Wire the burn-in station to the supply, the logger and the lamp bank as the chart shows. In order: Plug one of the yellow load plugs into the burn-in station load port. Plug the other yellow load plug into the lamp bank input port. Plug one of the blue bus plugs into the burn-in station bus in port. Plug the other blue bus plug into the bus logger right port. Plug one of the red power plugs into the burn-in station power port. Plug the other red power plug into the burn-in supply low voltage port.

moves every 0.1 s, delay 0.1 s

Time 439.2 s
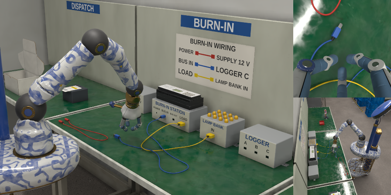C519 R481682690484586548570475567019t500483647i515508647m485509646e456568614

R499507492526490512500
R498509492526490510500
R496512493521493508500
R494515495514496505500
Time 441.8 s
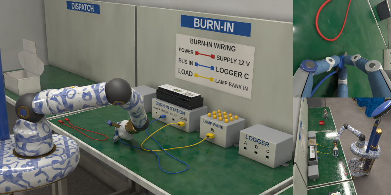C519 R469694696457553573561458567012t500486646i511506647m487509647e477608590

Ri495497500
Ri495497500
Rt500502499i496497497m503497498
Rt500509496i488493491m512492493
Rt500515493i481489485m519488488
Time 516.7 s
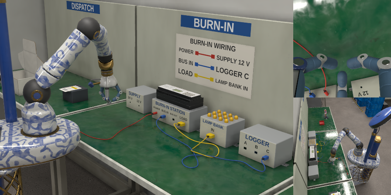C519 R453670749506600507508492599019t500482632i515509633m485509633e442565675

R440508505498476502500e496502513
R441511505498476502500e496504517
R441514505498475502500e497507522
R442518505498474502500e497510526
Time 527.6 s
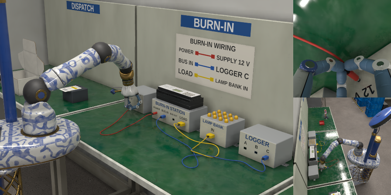C519 R483691778512599509552486584001t500497633i509507634m491504632e452595701

R500498501501506499500
R500498501501505499500
R500499500501505499500t500507494i490493492m507497495
R501499500501506499500t500508493i489492491m508496494
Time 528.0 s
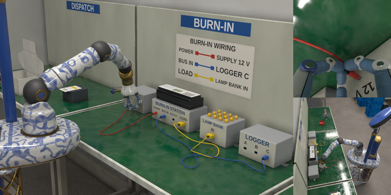C519 R483690779514599510558484580001t500497634i509507634m491504631e451594702

R501499501501506499500t500509493i487491490m509496493
R501498501501505499500t500510492i487491489m510495492
R501499500501503499500t500511491i486490488m511495491
R501499500t500512490i484489486m512494490
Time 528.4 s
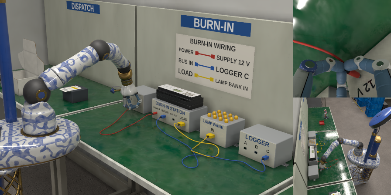C519 R483690779516598510564482575000t500497633i509507634m492504631e450593702

hold
hold
Rt500513490i483488485m514493489
R501500500t500514488i482488483m515492487
R501501500
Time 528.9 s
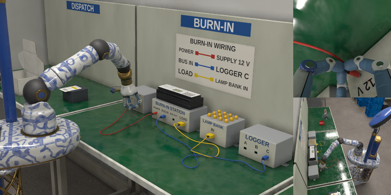C519 R483690779517598510564481574000t500497633i509507634m492504631e449592702

R502501501
R504500502
R505499503
R505500503
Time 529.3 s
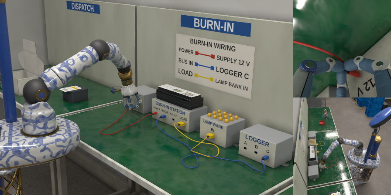C519 R484690779517598510564481574000t500497633i509507633m492504631e449593703

R505500503
R505500504
R506499505
R507500505m516493487
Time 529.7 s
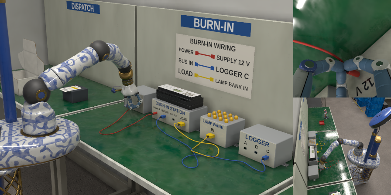C519 R485690780517598510564481574000t500496633i509506633m492503631e450594703

R506500504
R506499505
R507499505
R508499506
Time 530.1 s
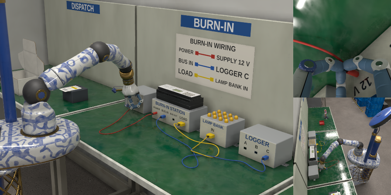C519 R485690781517598510564481574000t500495633i509505634m492502632e450595704

R509499506
R510499506
R501501500500500500500
R500501500
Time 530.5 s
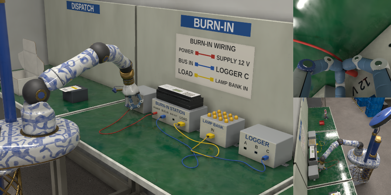C519 R486690781517598510564481575000t500494633i509504634m492501632e450597705

hold
hold
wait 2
R501500500
R499500499
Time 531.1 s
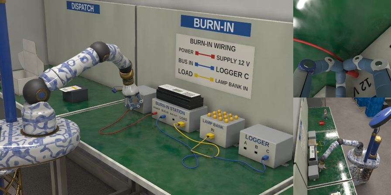C519 R485690781517598510564482574000t500495633i509505634m492502632e450595704

R498500498i482489483
R497500497
Rt500514489i483489485m514494488
Rt500510493i488492490m509496493
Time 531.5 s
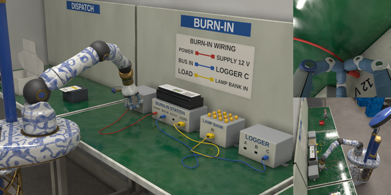C519 R485690780517598510564481574000t500496633i509506634m492503632e449594703

Rt500509494i489492491m508497494
Rt500508494i490492492m507497494
Ri490492492
Rt500501496i495495494m503499496
R500500500t500489498i504500497m495504499
Rt500481501i510504499m490507501
Rt500481501i511505500m490507502
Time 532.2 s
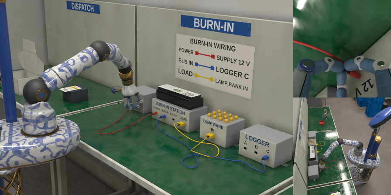C519 R484691780516598510564482574006t500492632i510507632m489505631e449594703

R500499500t500489500
R500498499i504502500
R499496499
R498493499
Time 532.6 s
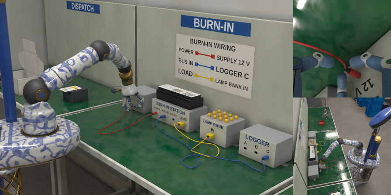C519 R484690780516598510564482575029t500477633i520512633m481511633e449594703

R497489498
R496485497
R492483493
R487482488
